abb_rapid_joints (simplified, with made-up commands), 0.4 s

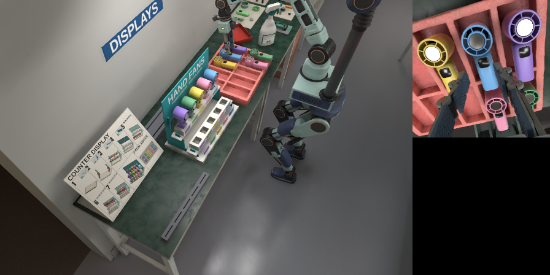R joints 9 36 15 85 -9 72 7, 525 8 118, -21 0 -98, 1 -100 0, 45. Torso joints 291. Base. Camera -24 1387 1266, 27 -52 -81, -89 -45 0
MoveAbsJ [9.2,36.0,14.9,85.3,-8.5,72.0,7.1], v10, fine, tool0;
g_MoveTo 45.0;
Set_torso [291.0];
Set_base [0.0,0.0,0.0];

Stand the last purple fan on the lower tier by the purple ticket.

MoveAbsJ [12.3,48.8,11.8,65.4,-10.6,92.1,-0.9], v200, fine, tool0;
Set_base [0.0,-0.1,0.0];
